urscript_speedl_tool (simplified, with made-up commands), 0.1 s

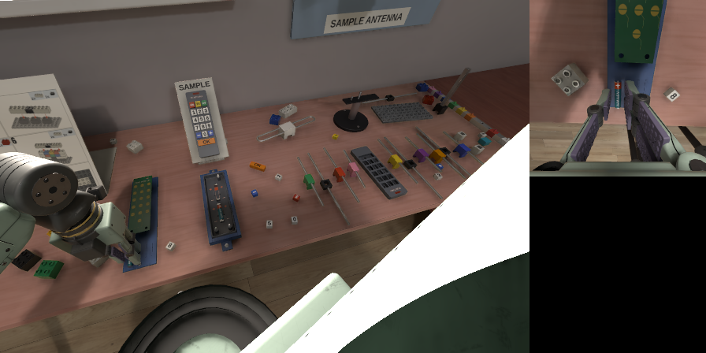R -291 467 169, 0 100 0, 95 0 31, 19. Base. Camera 494, 0 78 63, 100 0 0

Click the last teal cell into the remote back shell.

speedl(in_tool([0.000, 0.000, 0.007, 0.00, 0.00, 0.00]), a=5)
rq_move(215)
set_base([0.000, 0.000, 0.00])
